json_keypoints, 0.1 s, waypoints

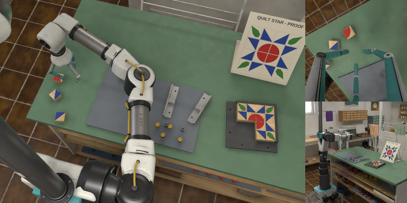R 495 233 91, 1 -1 -100, 56 -83 2, 55, tips 0 -34 199, 29 16 199, -30 17 200. Base. Camera -72 -283 1333, 39 10 -91, 25 -97 0
{"arm": {"points": [493.5, 234.8, 210.5, 474.1, 264.0, 89.9, 515.7, 202.1, 91.2], "thumb": [0.0, -33.9, 199.5], "index": [28.7, 16.4, 199.4], "middle": [-29.7, 17.0, 199.8]}, "base": [0.0, 0.0, 0.000]}

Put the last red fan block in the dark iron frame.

{"arm": {"points": [493.8, 265.9, 210.7, 471.8, 297.1, 90.9, 515.8, 236.5, 90.5], "thumb": [0.0, -34.1, 199.5], "index": [28.7, 16.5, 199.4], "middle": [-29.7, 17.1, 199.7]}, "base": [0.0, -0.4, 0.000]}
